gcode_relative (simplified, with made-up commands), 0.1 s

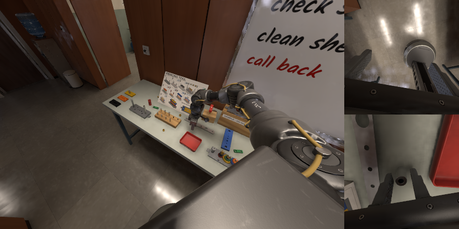R 537 -443 34, 0 0 -100, -67 74 0, 33. L 467 429 469, 0 0 -100, 0 -100 0, 110. Base. Head -28 46. Camera 121 -38 747, 61 -33 -72, -47 -88 0

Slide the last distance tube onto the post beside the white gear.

T1 G91 G1 X0.8 Y-0.4 Z-0.5 A0.0 B0.0 C0.0 S9.4
